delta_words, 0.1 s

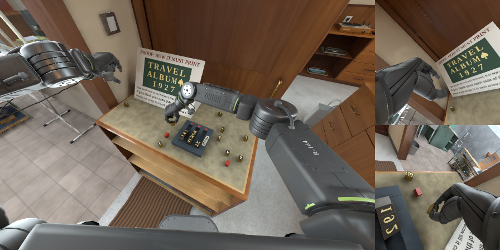R -76 473 420, 0 100 1, -100 0 -4, 8, tips 13 24 104, 13 53 106, 6 37 56, -8 33 51, -18 34 46. L -243 225 421, 3 88 47, -4 47 -88, 20, tips 12 -17 105, 12 -61 106, 5 -37 62, -8 -34 55, -18 -33 50. Base. Camera 539, 0 76 65, 100 0 0

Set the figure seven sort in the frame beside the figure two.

R right 12 up 23 near 9 cw 9 close 8t501515496i502485495m500500499r500500499l500501499 L right 0 close 1t500500500i500500500m500500500r500500499l500500500 B500500500
